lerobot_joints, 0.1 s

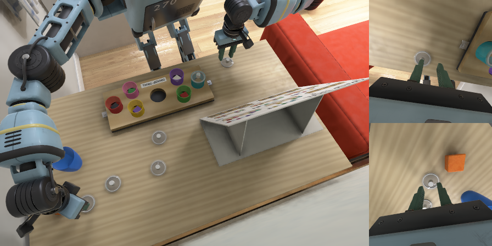R joints 116 51 -95 39 -86 84 -139, 592 -589 58, -1 0 -100, -81 -59 1, 33. L joints 107 32 -86 134 -100 95 -89, 334 97 68, 0 -1 -100, -16 -99 1, 34. Torso joints 366. Base. Camera 784 -329 732, -37 19 -91, 48 88 -1
{"right_j1.pos": 116.2, "right_j2.pos": 51.4, "right_j3.pos": -94.6, "right_j4.pos": 39.1, "right_j5.pos": -85.9, "right_j6.pos": 83.7, "right_j7.pos": -138.8, "right_grip.pos": 30, "left_j1.pos": 107.0, "left_j2.pos": 32.5, "left_j3.pos": -85.8, "left_j4.pos": 133.7, "left_j5.pos": -99.8, "left_j6.pos": 95.0, "left_j7.pos": -88.7, "left_grip.pos": 30, "t1.pos": 365.6, "forward.pos": 0.0, "left.pos": 0.0, "turn_left.pos": 0.0}

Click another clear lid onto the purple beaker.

{"right_j1.pos": 116.2, "right_j2.pos": 51.4, "right_j3.pos": -94.6, "right_j4.pos": 39.0, "right_j5.pos": -85.9, "right_j6.pos": 83.7, "right_j7.pos": -138.8, "right_grip.pos": 30, "left_j1.pos": 105.6, "left_j2.pos": 37.4, "left_j3.pos": -86.6, "left_j4.pos": 136.6, "left_j5.pos": -101.5, "left_j6.pos": 94.2, "left_j7.pos": -90.6, "left_grip.pos": 30, "t1.pos": 365.6, "forward.pos": 0.0, "left.pos": 0.0, "turn_left.pos": 0.0}
